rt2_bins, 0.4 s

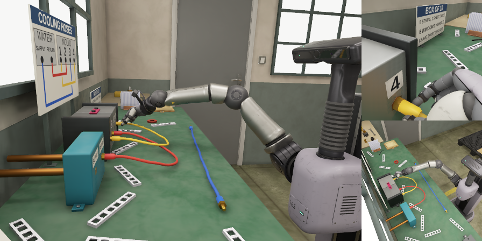R 657 -455 929, 70 12 -70, 17 -99 0, 9, tips 12 23 104, 13 50 105, 6 38 53, -9 36 47. Base. Camera 565 587 1184, -14 -96 -23, -99 14 4

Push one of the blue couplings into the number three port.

0 105 123 151 129 124 103 179 128 121 128 127 137 128 128 127 132 128 126 133 128 128 128
